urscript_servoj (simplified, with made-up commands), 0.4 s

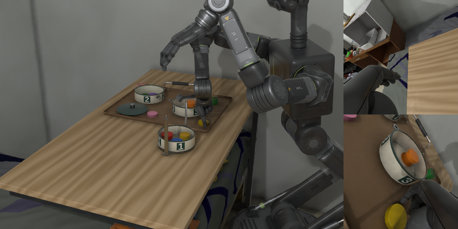R joints 112 13 -126 105 105 -94 169, 377 -133 19, -21 0 -98, 0 -100 0, 40, tips 15 9 124, 15 85 126, 7 44 74, -10 40 66, -21 39 60. L joints 108 43 -41 83 65 -115 26, 525 319 424, 0 0 -100, -100 0 0, 96, tips 15 12 123, 21 -106 124, 4 -106 125, -13 -107 122, -28 -104 102. Torso joints 213. Base. Camera 672 1602 832, -8 -91 -41, -100 9 1
right: servoj([1.9621, 0.2187, -2.1954, 1.8335, 1.8269, -1.6327, 2.9550])
right: rq_move(148)
right: set_thumb([0.015, 0.009, 0.124])
right: set_index([0.015, 0.085, 0.126])
right: set_middle([0.007, 0.044, 0.074])
right: set_ring([-0.010, 0.040, 0.066])
right: set_little([-0.021, 0.039, 0.060])
left: servoj([1.8781, 0.7543, -0.7231, 1.4491, 1.1397, -2.0097, 0.4521])
left: rq_move(0)
left: set_thumb([0.015, 0.012, 0.123])
left: set_index([0.021, -0.106, 0.124])
left: set_middle([0.004, -0.106, 0.125])
left: set_ring([-0.013, -0.107, 0.122])
left: set_little([-0.028, -0.104, 0.102])
set_torso([0.213])
set_base([0.000, 0.000, 0.0000])

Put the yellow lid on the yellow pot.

right: servoj([1.9619, 0.2173, -2.1980, 1.8329, 1.8267, -1.6297, 2.9542])
right: rq_move(173)
right: set_thumb([0.015, 0.017, 0.124])
right: set_index([0.015, 0.076, 0.126])
right: set_middle([0.007, 0.044, 0.073])
right: set_ring([-0.010, 0.041, 0.066])
left: servoj([1.8756, 0.7550, -0.7233, 1.4498, 1.1397, -2.0082, 0.4522])
set_base([0.000, 0.000, 0.0001])
